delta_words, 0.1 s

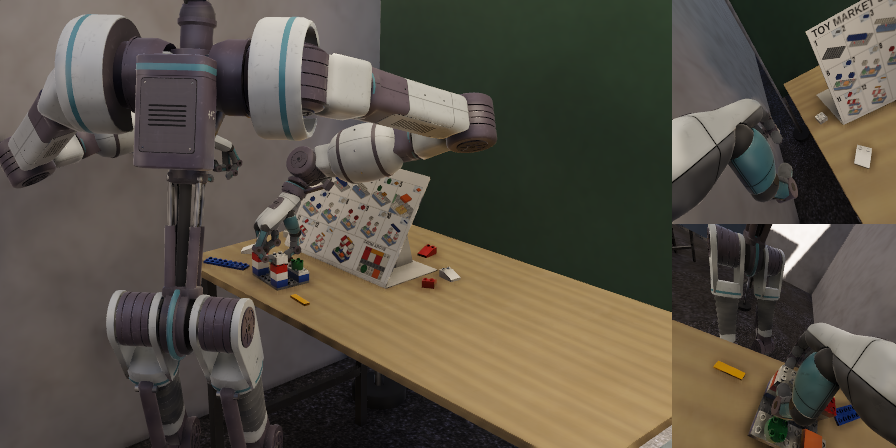R -144 754 1955, 7 99 -11, -83 0 -55, 14, tips 25 34 133, 26 80 134, 9 56 79. L -337 653 2337, 6 99 -11, -75 -3 -66, 24, tips 24 -27 133, 25 -88 135, 9 -55 92. Base. Camera 826, 0 32 95, 100 0 0

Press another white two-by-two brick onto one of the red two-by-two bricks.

R down 9 tipaway 0 close 14t501512496i502488495m500500500 L away 1 open 1t500500500i500500500m500500500 B500500500
